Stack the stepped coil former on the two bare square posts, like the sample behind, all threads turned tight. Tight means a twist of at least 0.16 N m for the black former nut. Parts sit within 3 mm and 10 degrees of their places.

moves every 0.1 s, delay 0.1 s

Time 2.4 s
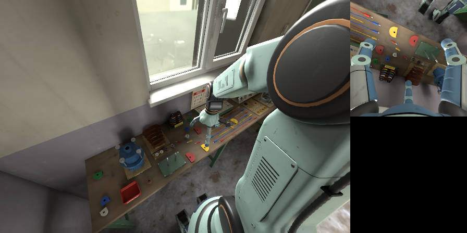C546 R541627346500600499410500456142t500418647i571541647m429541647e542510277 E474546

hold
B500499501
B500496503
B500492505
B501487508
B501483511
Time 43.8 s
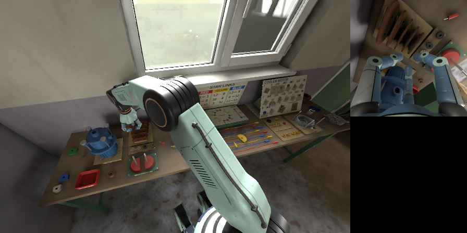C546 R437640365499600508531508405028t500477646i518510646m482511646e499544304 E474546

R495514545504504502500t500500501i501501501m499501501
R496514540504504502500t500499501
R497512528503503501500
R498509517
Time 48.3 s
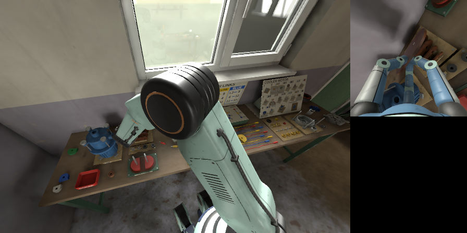C546 R442637360482563576515578439000t500491646i505505646m495505646e503529289 E474546

R514500449518501504500
R514502448518501504500
R513504448518501504500
R513508448518501504500
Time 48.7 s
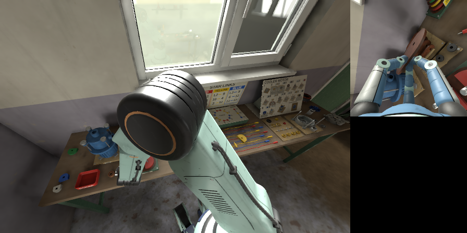C546 R449636338478539589509592462000t500491646i505505646m495505646e496530281 E474546

R512511450518500504500
R510513458518500503500
R508516469516501502500
R505516481512501501500
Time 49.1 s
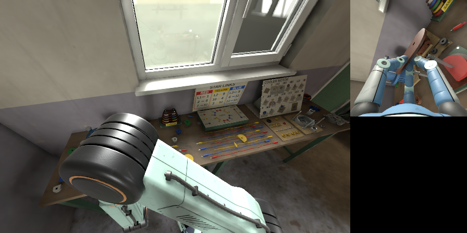C546 R454638317475513596503599488000t500491646i505505646m495505646e478544270 E474546

R502513492508500501500
R501508498
R501504500
R500502500501501500500
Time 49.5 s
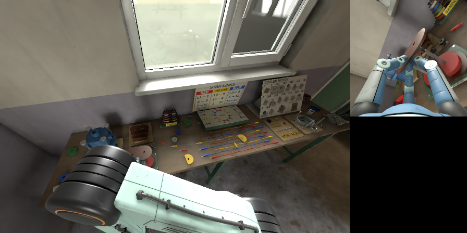C546 R455643312475500597502600500000t500491646i505505646m495505646e468557266 E474546

hold
R500500500
hold
hold
hold
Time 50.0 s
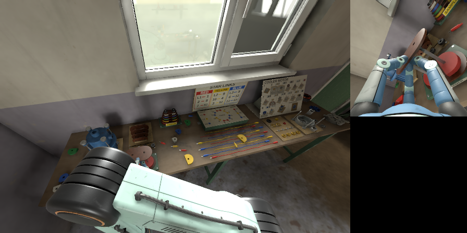C546 R455644312476499597502600501000t500491646i505505646m495505646e468558266 E474546

R500501500
R501502499501499500500
R501503499
R500505500
R500507500499500499500
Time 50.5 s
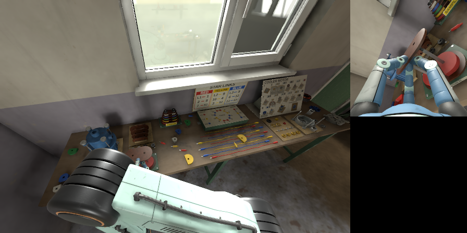C546 R455645311475498597502600502000t500491646i505505646m495505646e467559266 E474546

R500508500497500499500
R500509500495500499500
R500510500494500499500
R500511500495500499500
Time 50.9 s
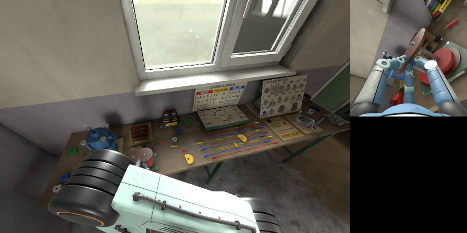C546 R455649311475504597503600497000t500491646i505505646m495505646e467560266 E474546

R500514500496500499500
R500519500
R500523500
R500523500499500500500
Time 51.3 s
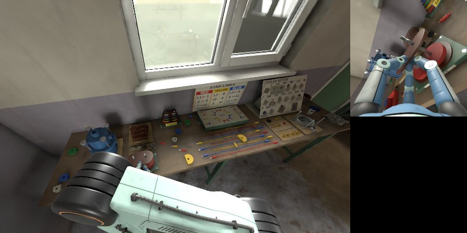C546 R455656311475509597504600492000t500491646i505505646m495505646e465564266 E474546

R500520500498500500500
R500514500
R500508500
R500504501
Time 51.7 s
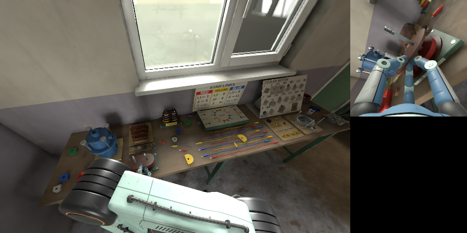C546 R455664311476510596504599491000t500491646i505505646m495505646e462571266 E474546

hold
R500500500
hold
Rt500521486i475484478m525484478
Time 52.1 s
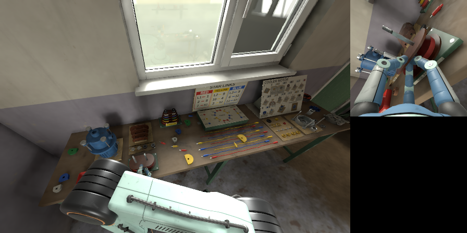C546 R455665311476510596504599490000t500491646i505505646m495505646e462572266 E474546

R500499500499500499500t500508496i491494494m509494494
R500498500497500499500t500499500i501500500m499500500
R500497500494500499500t500497500i503501500m497501500
R500496499492500498500t500495500i504502500m496502500
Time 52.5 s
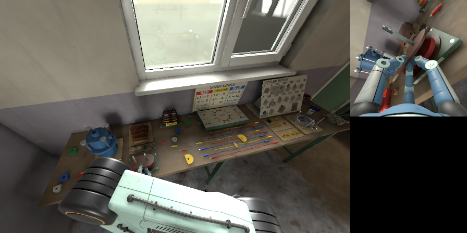C546 R455664311476514596505599487004t500489647i506507647m494506647e462571266 E474546

R501496497490499497500t500493500i507502500m493502500
R501497494488499497500t500495500i508501500m492502500
R502499492488500497500t500498500i508500499m492501499
R502500492488501497500i506500500m496500500
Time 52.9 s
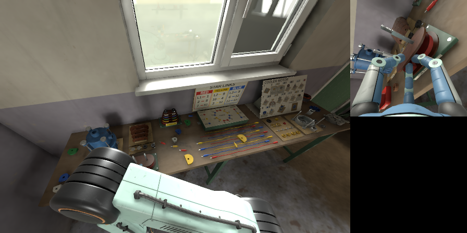C546 R456663309476530592510595472017t500482646i513509647m487509647e467560266 E474546

R501501493490500498500t500501500i501500500m499500500
R501502495493500499500m501499500
R501501497496500499500
R500500499
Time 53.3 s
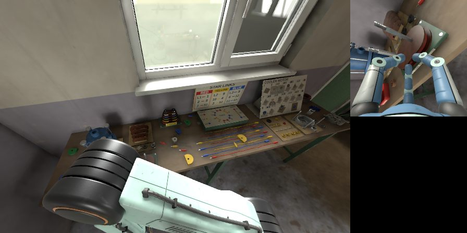C546 R456664306477542588512591460019t500483646i516509646m484509646e471552266 E474546

Ri499500500m501500500
hold
hold
R501499497497500499500
R502497494494500499500t500493500i506503500m494503500
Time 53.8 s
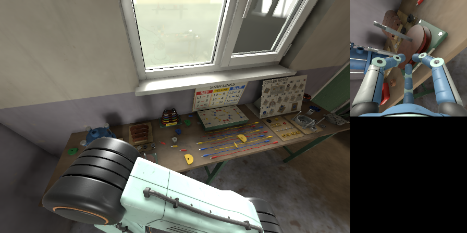C546 R456664306477543587512590459018t500483646i515509646m485508646e472551266 E474546

R506495493489501499500t500481500i516509500m484509500
R511495495484502498500t500476500i520512500m479512500
R515495500480503498500
R518496506479504499500
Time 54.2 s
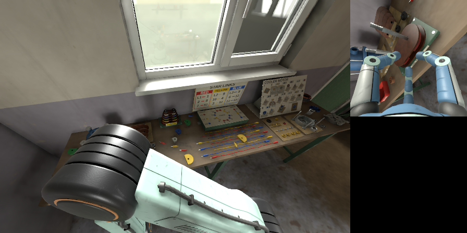C546 R459663304480557580514582445047t500467647i527515646m473515646e479541267 E474546

R520497509479505500500i504502500
R521497511478506500500
R524497512478507500500
R528497514479508500500
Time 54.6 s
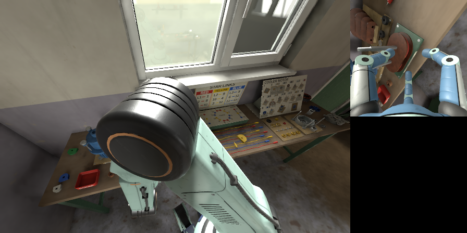C546 R468662306485579559509560421067t500458646i535521646m464521646e497528276 E474546

R533497515479510500500
R536497516480512500500
R531497515484511500500
R526498512489509500500
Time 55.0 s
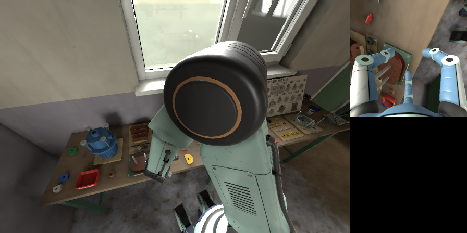C546 R482661312492594533495533406068t500458646i536521646m464521646e515520282 E474546

R525499510491508499500
R525499510491508499500
R526499512491509499500
R528499512491510499500
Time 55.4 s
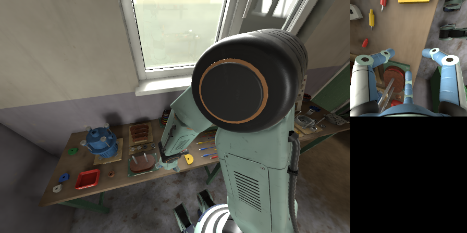C546 R493660317495598519482518403068t500458646i536521646m464521646e523518285 E474546

R528498512492510499500
R533498514492512499500
R543498518492515499500
R549499520493517499500
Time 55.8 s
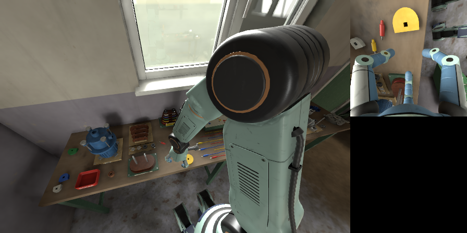C546 R507660322498600507466506406068t500458646i536521646m464521646e529518288 E474546

R551500520496518499500
R551502521499518499500
R551503521500518499500
R551503520500518499500
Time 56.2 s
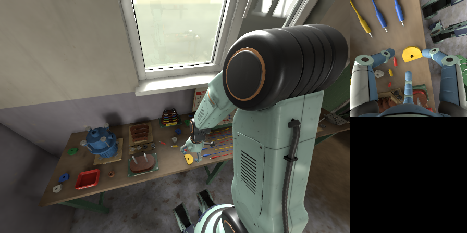C546 R528660331499600500442500418068t500458646i536521646m464521646e536519293 E474546

R552502521500518499500
R552502520500518499500
R551503520500518499500
R551503521500518499500
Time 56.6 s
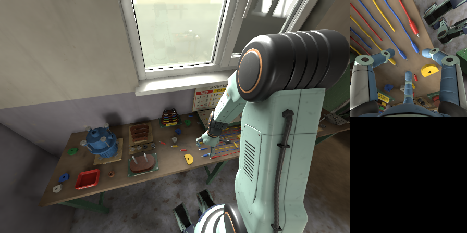C546 R551661341498600500422499437068t500458646i536521646m464521646e544521299 E474546

R552503521500519499500
R551503520500519499500
R550503520500518499500
R550503521500517499500
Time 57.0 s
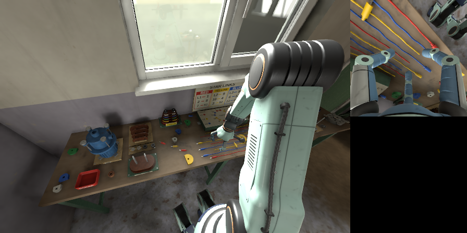C546 R574662350499600500407499462068t500458646i536521646m464521646e554526306 E474546

R552503521500518499500
R551503521500518499500
R550503520500518499500
R550503520500518499500
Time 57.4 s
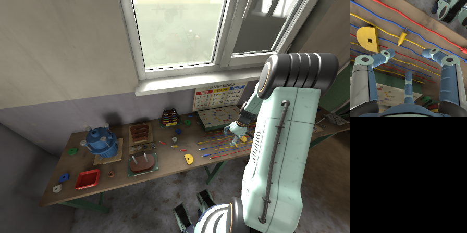C546 R596663359499600500401499488068t500458646i536521646m464521646e566533312 E474546

R547503519501517499500
R539503516501514499500
R526503511500510500500
R515503507500506500500
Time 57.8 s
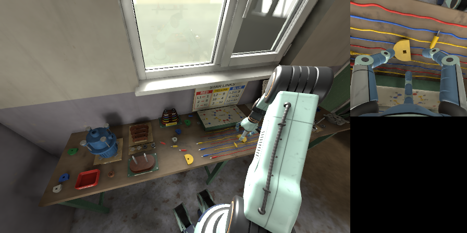C546 R616665367500600500401500514068t500458646i536521646m464521646e577541317 E474546

R506503503
R501502500
hold
hold
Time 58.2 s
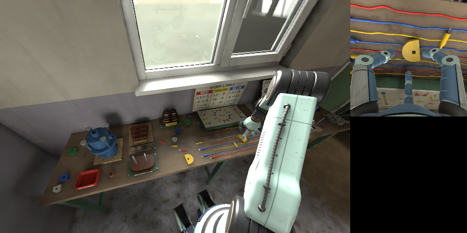C546 R620666369499600500402499519068t500458646i536521646m464521646e580544318 E474546

hold
R499506499
R497511498
R497515498
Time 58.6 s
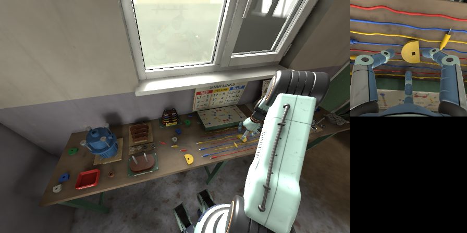C546 R620668368500600500402500519068t500458646i536521646m464521646e580544319 E474546

R498516498t500505500i496498500m504498500
R499513499
R499508499i496497500
Rt500505500i496497500m504498500
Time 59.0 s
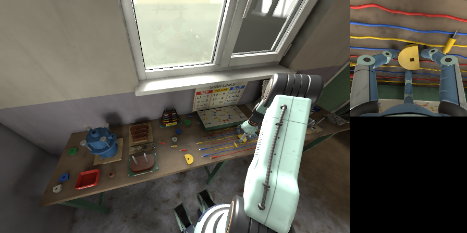C546 R619674368500600500402500519061t500462646i533519647m467519646e581547321 E474546

R500501500i496498500m504498500
Rt500505500i496498500m504498500
Rt500504500i496498500m504498500
Rt500505500i496498500m504498500
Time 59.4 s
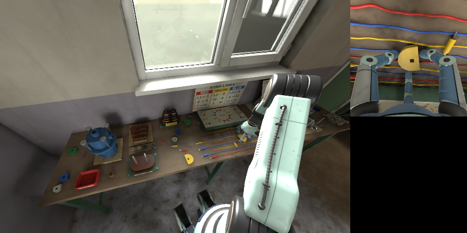C546 R619674368499600500402499519052t500467646i530518646m471517646e581548321 E474546

Rt500505500i496498500m504498500
Rt500501500i500500501m500499500
Rt500505498i492495498m507495498
Rt500511496i485491494m514491494
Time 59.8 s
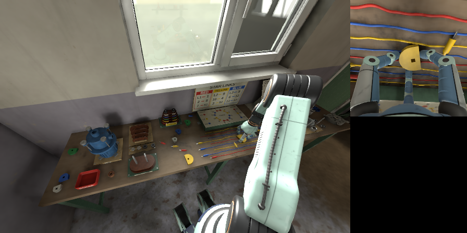C546 R619674368499600500402499519049t500470647i530517647m472517647e581548321 E474546

R499498500t500515494i479488491m520489491
R497493499m518490492
R488487497501501499500m517491493
R477485494
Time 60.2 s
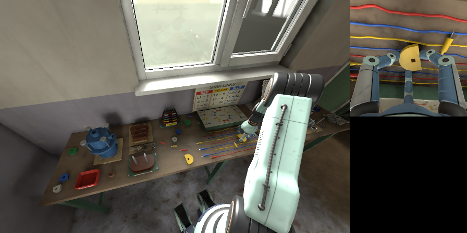C546 R617672367500600500402500519045t500471646i528516646m474515645e580547320 E474546

R464485490500502500500
R454487487
R449489486499502501500
R448489486499503501500
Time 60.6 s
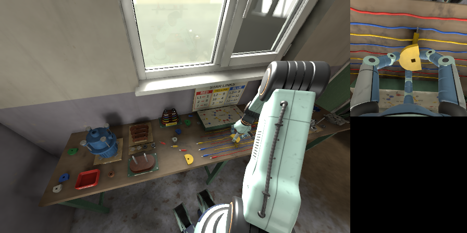C546 R600666363500600501402500522045t500471646i528516646m474515645e570537316 E474546

R448489485500503501500
R448489485500503501500
R448489486
R448489486499502501500
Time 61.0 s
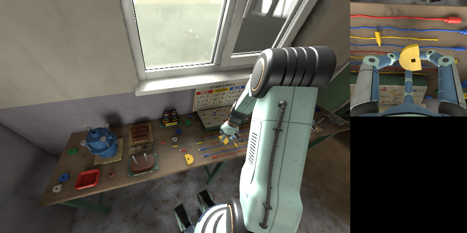C546 R578661356500600501403500526045t500471646i528516646m474515645e558529309 E474546

R447489485500503501500m518492493
R447488485500503500500
R448488486499503501500
R448489486499502501500
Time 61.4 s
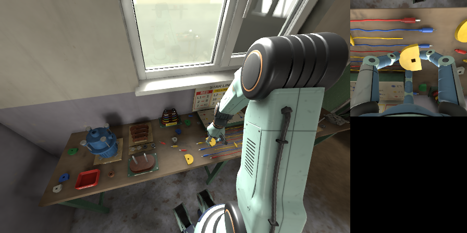C546 R555656350501600501405501530045t500472646i528516646m475515645e546522301 E474546

R448489486500502501500
R447489486500503501500
R448488486499503501500
R448487485499502501500
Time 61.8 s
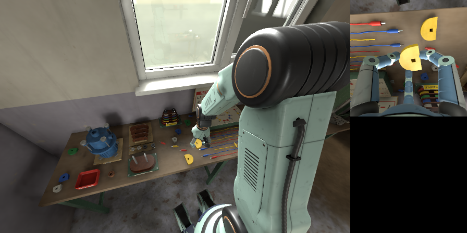C546 R532651343501600501406501534045t500472646i528516646m475515645e539518292 E474546

R448486486500502501500
R448486486500503501500
R449486486499503501500
R449485487499502501500
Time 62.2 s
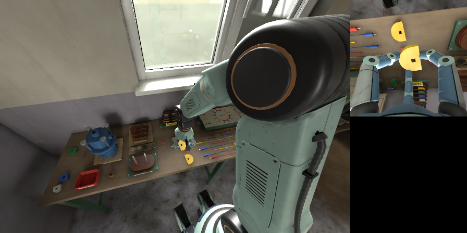C546 R509645336501600501407501537045t500472646i528516646m475515645e534515285 E474546

R448485487500502501500
R448485487500503501500
R448488486499503501500
R448492486499502501500
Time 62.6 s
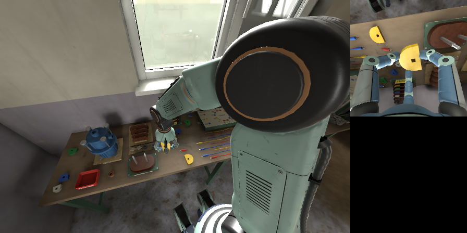C546 R487638330501600501409501541045t500472646i528516646m475515645e529515282 E474546

R450499487499502501500
R454505489500502501500
R465508491500502501500
R479507494
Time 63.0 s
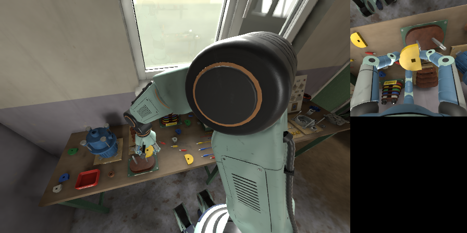C546 R466639324501600501410501544045t500472646i528516646m475515645e520519284 E474546

R490505498
R497503500
hold
hold
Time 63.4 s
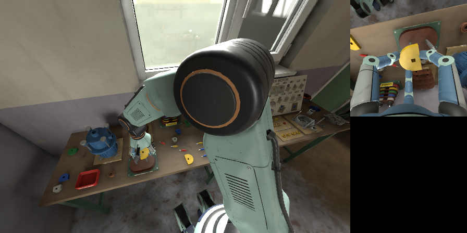C546 R462640323500600501410500544045t500472646i528516646m475515645e517521285 E474546

hold
R501501500499502501500
R502502501499503501500
R502503501499503501500
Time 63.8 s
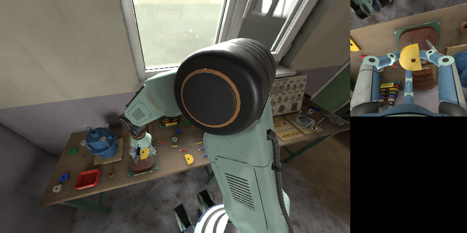C546 R462641324499600500411500546045t500472646i528516646m475515645e517521285 E474546

R502504501499503501500
R501505501m517493494
R500505500
R500507500
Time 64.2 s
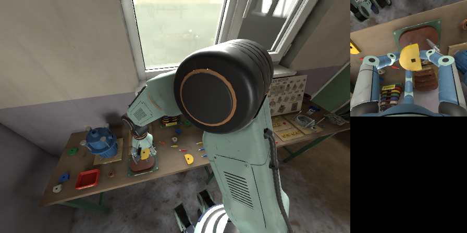C546 R463643324498600499413499549045t500472646i528516646m475516646e517521286 E474546

R500509500
R500510500
R500512500
R500516500
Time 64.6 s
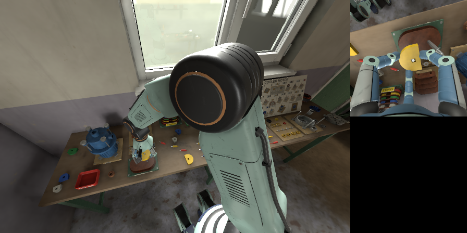C546 R463647324498600499413499549045t500472646i529516646m475516646e515522288 E474546

R500520501
R500525501
R500528501
R500527500
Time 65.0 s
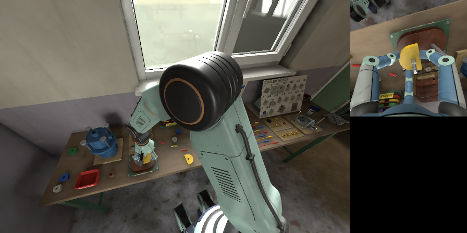C546 R463656324499600499413499549045t500471646i529516646m475516646e511526291 E474546

R500523500
R500515501
R500508501
R499503500
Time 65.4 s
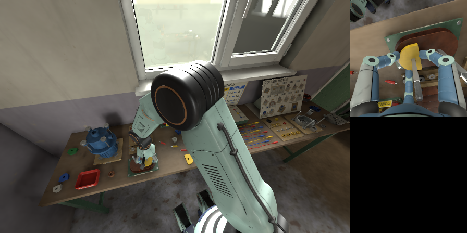C546 R463665324499600499413499549045t500471646i529516646m476516646e506531295 E474546

hold
hold
Rt501510497i484493495m512493496
Rt500503499i494498499m504498499
Rt500499500i501500500m499501500
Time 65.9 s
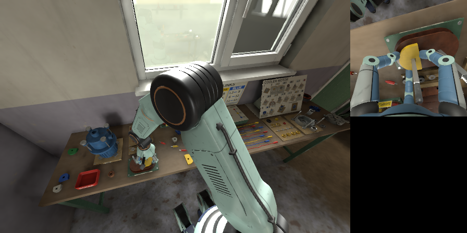C546 R463665324499600499413499549045t500471646i529516646m476516646e506531295 E474546

Rt500497500i503501500m497502500
Rt500496500i504502500m496502500
R500501500m497502500
Rt500497500
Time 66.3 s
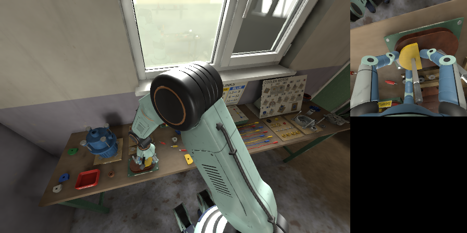C546 R463665324499600499413499549050t500469646i532517646m473517646e506531295 E474546

Rm498502500
Rt500498500
Rt500498501
Rm498501501
Rm500500501
hold
R500500500i498499500m501499500
R500493500
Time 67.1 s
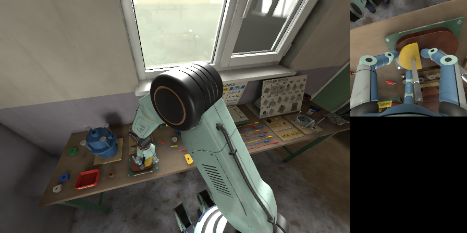C546 R463665324499600499413499549055t500467646i534518646m471519646e506531295 E474546

R500483499t500498500
R501468499i499500500m499500500
R502457500500501500500t500494500i504503500m494502500
R509458500500502499500
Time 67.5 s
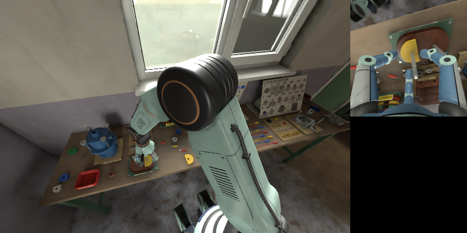C546 R463655324498600499413499549055t500464646i532517646m471519646e510527292 E474546

R519465501500504499500m495502500
R533479503500508500500m497501500
R545492504500511500500t500499500
R551503504500512499500
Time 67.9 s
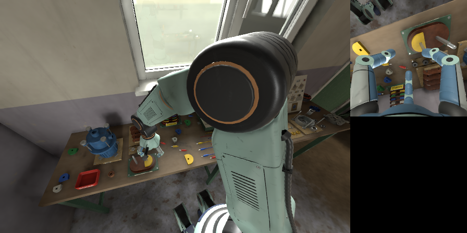C546 R474642325498600499418499557066t500459646i536520646m465521646e521519285 E474546

R552510504500512499500
R551516504500513499500
R550520504500513499500
R548525504500513499500
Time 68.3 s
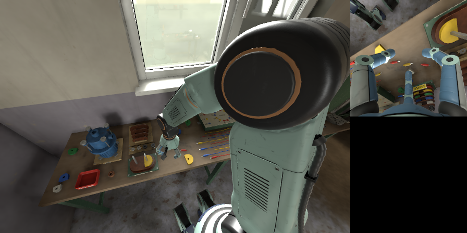C546 R496647327499600500430499571066t500459646i536520646m464521646e529516283 E474546

R546529504500513499500
R542530504501512499500
R538529503501511499500
R528523502501508499500
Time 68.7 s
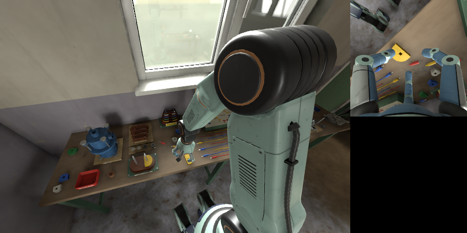C546 R516660328499600500445499583067t500459646i536520646m464521646e531518290 E474546

R517517502500505499500
R508509501
R503504500
hold
